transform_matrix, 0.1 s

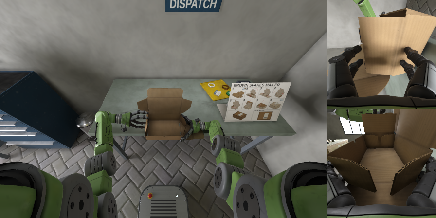R 522 -112 39, 2 100 -7, 100 -2 0, 126, tips 18 -98 129, 18 98 132, -18 96 134, -18 -96 132. L 519 121 127, 9 -96 -25, -2 25 -97, 98, tips 18 59 146, 18 -54 147, -18 -54 147, -18 56 147. Base. Head 0 50. Camera 111 0 735, 64 0 -77, 0 -100 0
right matrix: 0.000 1.000 0.017 0.522 0.071 -0.017 0.997 -0.112 0.997 0.001 -0.071 0.039; gripper: 0.126; thumb: 0.018 -0.098 0.129; index: 0.018 0.098 0.132; middle: -0.018 0.096 0.134; ring: -0.018 -0.096 0.132
left matrix: -0.996 -0.024 0.091 0.519 -0.094 0.247 -0.965 0.121 0.001 -0.969 -0.248 0.127; gripper: 0.098; thumb: 0.018 0.059 0.146; index: 0.018 -0.054 0.147; middle: -0.018 -0.054 0.147; ring: -0.018 0.056 0.147
base: 0.000 0.000 0.000
head: 0.000 0.872

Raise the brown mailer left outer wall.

right matrix: 0.000 1.000 0.017 0.523 0.071 -0.017 0.997 -0.111 0.997 0.001 -0.071 0.039; index: 0.018 0.095 0.134; middle: -0.018 0.095 0.134; ring: -0.018 -0.094 0.134
left matrix: -0.987 0.007 0.163 0.517 -0.163 -0.070 -0.984 0.139 0.004 -0.998 0.070 0.122; gripper: 0.095; thumb: 0.018 0.057 0.146; ring: -0.018 0.054 0.147
